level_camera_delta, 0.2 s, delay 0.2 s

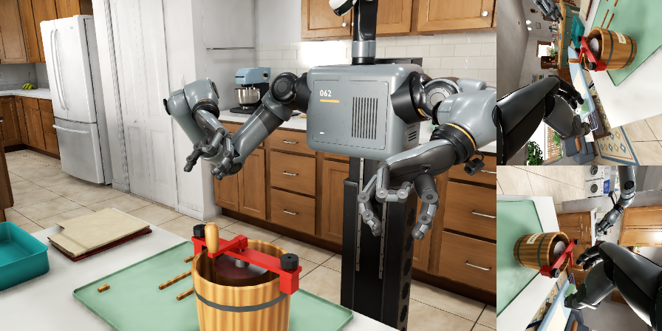R -105 241 875, -42 69 -59, 81 -1 -58, 68, tips 17 4 124, 27 89 125, 6 88 125, -13 40 67. L 209 248 555, -30 71 -64, 91 1 -42, 39, tips 16 -19 124, 26 -75 125, 6 -75 124, -13 -40 67. Camera 576, -1 26 97, 100 3 0

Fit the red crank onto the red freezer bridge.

R495498508498498502500t500500500i500500500m500500500r500500500 L500500499500500500501t500500500i500500500m500500500r500500500
